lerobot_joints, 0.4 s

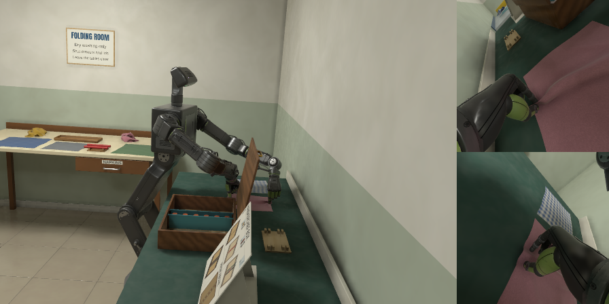R joints 67 27 -104 103 70 -35 -22, 349 27 16, 11 1 -99, -15 99 -1, 14, tips 15 24 125, 16 63 125, 6 44 75, -10 40 66, -21 39 59. L joints 55 14 -56 47 84 -64 -66, 568 57 14, -1 -1 -100, -15 99 -1, 0, tips 13 -38 123, 17 -51 124, 7 -45 63, -10 -43 56, -22 -41 51. Torso joints 474. Base. Camera 759 -2047 777, -20 95 -23, 97 22 6
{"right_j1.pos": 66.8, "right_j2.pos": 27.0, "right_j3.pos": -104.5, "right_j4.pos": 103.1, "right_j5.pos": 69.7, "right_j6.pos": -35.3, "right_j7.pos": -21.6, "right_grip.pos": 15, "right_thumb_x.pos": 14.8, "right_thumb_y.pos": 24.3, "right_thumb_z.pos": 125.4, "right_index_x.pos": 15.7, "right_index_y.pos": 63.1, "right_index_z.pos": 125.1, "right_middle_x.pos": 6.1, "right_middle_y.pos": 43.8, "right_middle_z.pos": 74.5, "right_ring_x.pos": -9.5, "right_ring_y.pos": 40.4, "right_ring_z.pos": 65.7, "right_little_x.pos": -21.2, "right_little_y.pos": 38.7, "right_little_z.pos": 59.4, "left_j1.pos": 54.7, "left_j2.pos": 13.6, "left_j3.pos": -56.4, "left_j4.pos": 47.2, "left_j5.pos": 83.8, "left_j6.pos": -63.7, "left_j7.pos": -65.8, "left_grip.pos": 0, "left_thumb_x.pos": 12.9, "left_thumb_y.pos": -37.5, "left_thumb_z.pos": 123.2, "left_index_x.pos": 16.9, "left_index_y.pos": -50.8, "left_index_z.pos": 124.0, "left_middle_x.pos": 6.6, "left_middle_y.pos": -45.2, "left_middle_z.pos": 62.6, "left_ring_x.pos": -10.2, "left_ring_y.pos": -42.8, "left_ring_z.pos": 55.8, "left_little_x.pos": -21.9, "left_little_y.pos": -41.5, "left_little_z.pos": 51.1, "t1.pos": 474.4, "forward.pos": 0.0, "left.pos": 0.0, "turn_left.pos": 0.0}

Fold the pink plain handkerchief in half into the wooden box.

{"right_j1.pos": 66.5, "right_j2.pos": 26.9, "right_j3.pos": -104.6, "right_j4.pos": 102.7, "right_j5.pos": 70.0, "right_j6.pos": -34.7, "right_j7.pos": -22.3, "right_grip.pos": 9, "right_thumb_x.pos": 14.7, "right_thumb_y.pos": 27.5, "right_thumb_z.pos": 124.3, "right_index_x.pos": 15.6, "right_index_y.pos": 57.3, "right_index_z.pos": 125.3, "right_middle_x.pos": 6.0, "right_middle_y.pos": 43.9, "right_middle_z.pos": 74.7, "right_ring_x.pos": -9.5, "right_ring_y.pos": 40.4, "right_ring_z.pos": 65.8, "right_little_x.pos": -20.9, "right_little_y.pos": 38.8, "right_little_z.pos": 59.5, "left_j1.pos": 54.6, "left_j2.pos": 13.4, "left_j3.pos": -56.3, "left_j4.pos": 46.7, "left_j5.pos": 83.8, "left_j6.pos": -63.6, "left_j7.pos": -66.3, "left_grip.pos": 0, "left_thumb_x.pos": 16.8, "left_thumb_y.pos": -51.4, "left_thumb_z.pos": 118.6, "left_index_x.pos": 19.0, "left_index_y.pos": -40.2, "left_index_z.pos": 119.9, "left_middle_x.pos": 6.5, "left_middle_y.pos": -44.4, "left_middle_z.pos": 63.3, "left_ring_x.pos": -10.7, "left_ring_y.pos": -42.4, "left_ring_z.pos": 55.9, "left_little_x.pos": -21.2, "left_little_y.pos": -40.7, "left_little_z.pos": 51.8, "t1.pos": 474.2, "forward.pos": -0.1, "left.pos": 0.0, "turn_left.pos": 0.0}
